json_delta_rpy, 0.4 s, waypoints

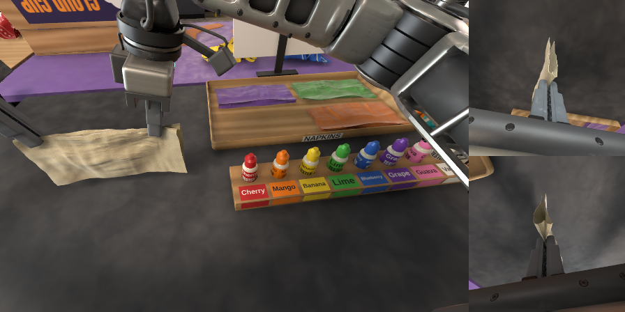R 386 81 157, 2 26 -97, -100 0 -2, 2. L 387 265 157, 2 -26 -97, 100 -1 2, 2. Base. Head -8 48. Camera 118 -11 366, 66 -9 -74, -14 -99 0

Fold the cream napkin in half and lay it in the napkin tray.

{"right": {"position": {"x": 21.7, "y": -6.4, "z": 2.8}, "grip": 0.05}, "left": {"position": {"x": 21.5, "y": -5.7, "z": 2.9}, "rotation": {"roll": 0.0, "pitch": 0.2, "yaw": 0.1}, "grip": 0.00}, "head": {"pan": -0.1, "tilt": -0.1}}
